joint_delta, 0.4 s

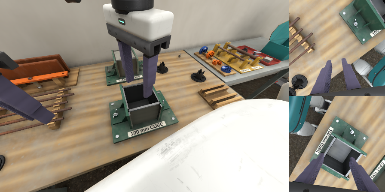R joints 146 35 -112 115 -44 85 -32, 322 -126 984, 0 0 -100, 98 20 0, 70. L joints 138 32 -106 110 -49 89 29, 347 112 984, 0 0 -100, -67 -74 0, 28. Torso joints 212. Base. Head -30 50. Camera 137 -38 1177, 56 -32 -77, -50 -87 0

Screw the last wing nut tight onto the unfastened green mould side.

R487555461481424551421460 B500500500
